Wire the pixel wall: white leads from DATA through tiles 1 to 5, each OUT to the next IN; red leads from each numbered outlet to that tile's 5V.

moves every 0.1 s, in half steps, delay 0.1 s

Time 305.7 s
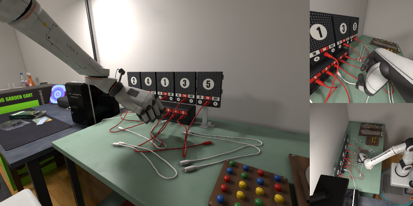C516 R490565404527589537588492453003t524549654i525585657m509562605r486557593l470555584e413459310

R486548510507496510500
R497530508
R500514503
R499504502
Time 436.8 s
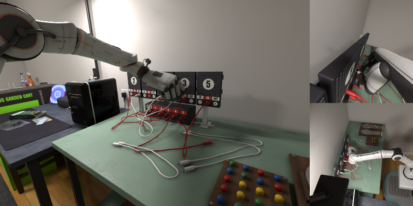C516 R520551421538590520579480442000t522554654i526579657m509564589r486561579l469560572e419485334

R501494506
hold
R501496506
hold
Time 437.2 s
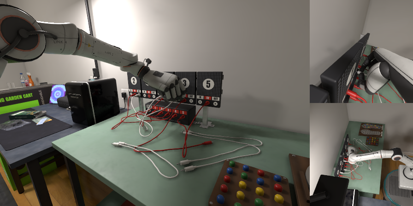C516 R520550422538590520579480442000t522554654i526579658m509564589r486561579l469560572e419485334

R499494504
hold
hold
hold
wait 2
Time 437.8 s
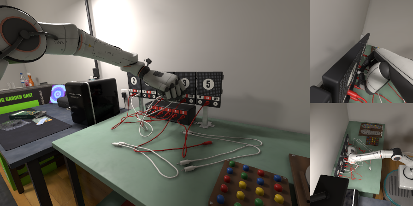C516 R520550422538590520579480442000t522554654i526579658m509564589r486561579l469560572e419486334

hold
R498494506
R499494509
R500492510t509526484
R501492513
R502492514
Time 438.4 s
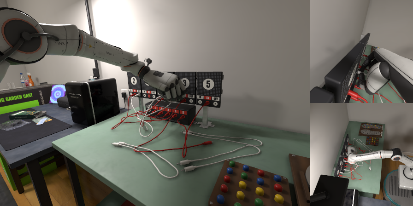C516 R520550422538590520578480441000t522555654i526579658m509564589r486561579l469560572e419486335

R504492515
R504490515t506527484
R501490513
hold
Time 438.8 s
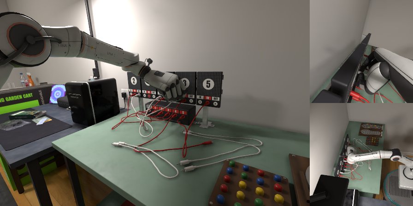C516 R521550423538590519578480441000t522555655i526579658m509564589r486561579l469560572e420488336

hold
R501490513
R502490514
R502490514
R502490514
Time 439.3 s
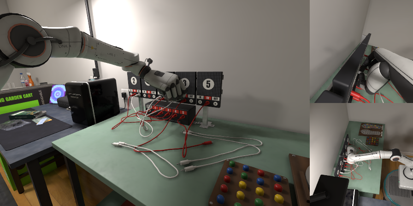C516 R521550424538590520578480441000t521555655i526579658m509564589r486561579l469560572e420488337

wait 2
R499492509
R497494505
R496496502
R494498498
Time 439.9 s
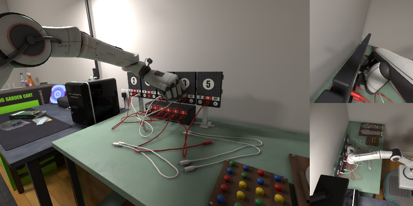C516 R521550424538590520578480441000t521555654i526579658m509564589r486561579l469560572e420488336

R496498502
R500498507
hold
hold
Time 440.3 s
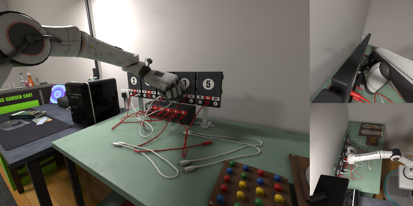C516 R521550424538590520578480441000t521555654i526579658m509564589r486561579l469560572e420488336

Rt505520488i504479486
Rt502507497i502492496
Rt500499500i499500500l500500501
Ri499501500l500500501
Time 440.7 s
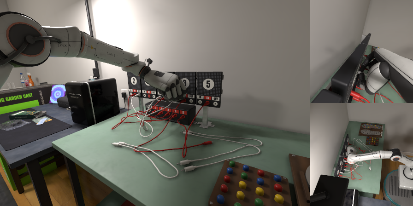C516 R521550424538590520578480441000t521555654i527579658m509564589r486561579l469560572e420488336

R499500504t500498500i499502500l501500500
Rt500497500i500502500l501500500
Rt501494500i500506500m500499503r500499502l501499501
Rt502496500i499506499m500499508l500500504
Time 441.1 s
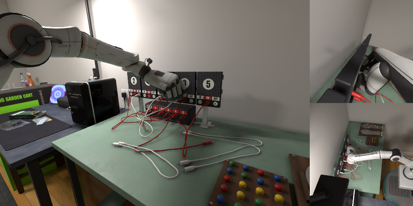C516 R521550424538590520579480442000t521552655i526581658m509564589r486561579l469560572e420488336

Rt503498500m500499508r500497508l500498505
Ri500502499m500500509r500498505l501497508
Ri500499499m500500508r501496506l501497507
Ri500498500m500500507r500497505l501500504
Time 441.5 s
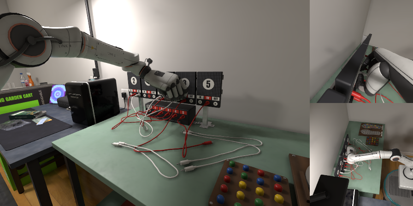C516 R522550424538590520579480442005t524549655i525587657m509562599r486558586l469556579e420488336

Rt501500500m500500503l501500502
Rt501502499i500498499m500500502r500501504l501499502
Rt501504498i501497498m500500497r500503499l501500499
R495496497t501503499m500500495r500501497l501501496
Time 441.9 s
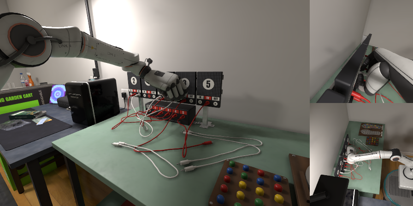C516 R522550424538590520579480442003t524550654i525585656m509562604r486556592l470556583e420488336

R492490494i500499500r500500496l501501496
R488482486t500497501i500501501m499500503r500500503l500500503
R481476479m500499505r500500503l500498504
R471470465498496499500i500501501r500500503
